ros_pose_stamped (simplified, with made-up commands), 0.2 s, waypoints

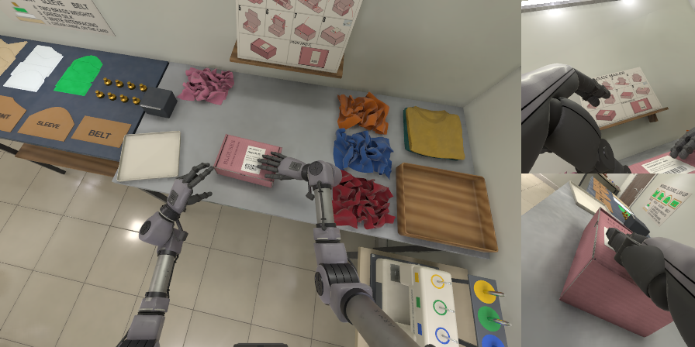R 516 -77 849, 13 26 -96, 40 87 29, 30, tips 56 104 74, 30 144 96, 5 153 101, -20 144 98, -44 122 85. L 444 175 992, 60 -66 -45, -51 12 -85, 96, tips 15 12 123, 26 -106 124, 5 -106 125, -11 -40 66, -27 -38 60. Base. Head 0 69. Camera 216 0 1654, 36 0 -93, 0 -100 0
right_pose: {position: {x: 0.5159, y: -0.0771, z: 0.8487}, orientation: {x: 0.212, y: 0.966, z: 0.143, w: 0.035}}
right_gripper: {position: 0.0297}
right_thumb: {thumb_x: 0.0556, thumb_y: 0.1037, thumb_z: 0.0742}
right_index: {index_x: 0.0303, index_y: 0.1436, index_z: 0.0965}
right_middle: {middle_x: 0.0050, middle_y: 0.1533, middle_z: 0.1014}
right_ring: {ring_x: -0.0201, ring_y: 0.1445, ring_z: 0.0979}
right_little: {little_x: -0.0443, little_y: 0.1221, little_z: 0.0852}
left_pose: {position: {x: 0.4438, y: 0.1747, z: 0.9924}, orientation: {x: -0.425, y: 0.739, z: -0.510, w: 0.114}}
left_gripper: {position: 0.0960}
left_thumb: {thumb_x: 0.0153, thumb_y: 0.0122, thumb_z: 0.1230}
left_index: {index_x: 0.0259, index_y: -0.1056, index_z: 0.1244}
left_middle: {middle_x: 0.0050, middle_y: -0.1060, middle_z: 0.1252}
left_ring: {ring_x: -0.0113, ring_y: -0.0400, ring_z: 0.0660}
left_little: {little_x: -0.0271, little_y: -0.0377, little_z: 0.0597}
base: {forward: 0.0000, left: 0.0000, turn_left: 0.000}
head: {pan: 0.000, tilt: 1.200}

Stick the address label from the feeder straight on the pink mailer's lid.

right_pose: {position: {x: 0.5139, y: -0.0921, z: 0.8677}, orientation: {x: 0.212, y: 0.966, z: 0.143, w: 0.035}}
right_gripper: {position: 0.0295}
right_index: {index_x: 0.0302, index_y: 0.1430, index_z: 0.0967}
right_middle: {middle_x: 0.0050, middle_y: 0.1529, middle_z: 0.1015}
right_ring: {ring_x: -0.0202, ring_y: 0.1447, ring_z: 0.0980}
right_little: {little_x: -0.0441, little_y: 0.1214, little_z: 0.0855}
left_pose: {position: {x: 0.4439, y: 0.1746, z: 0.9924}, orientation: {x: -0.425, y: 0.739, z: -0.510, w: 0.114}}
left_thumb: {thumb_x: 0.0155, thumb_y: 0.0118, thumb_z: 0.1235}
left_index: {index_x: 0.0264, index_y: -0.1057, index_z: 0.1244}
left_middle: {middle_x: 0.0050, middle_y: -0.1056, middle_z: 0.1251}
left_ring: {ring_x: -0.0114, ring_y: -0.0402, ring_z: 0.0657}
left_little: {little_x: -0.0272, little_y: -0.0381, little_z: 0.0593}
head: {pan: -0.002, tilt: 1.200}
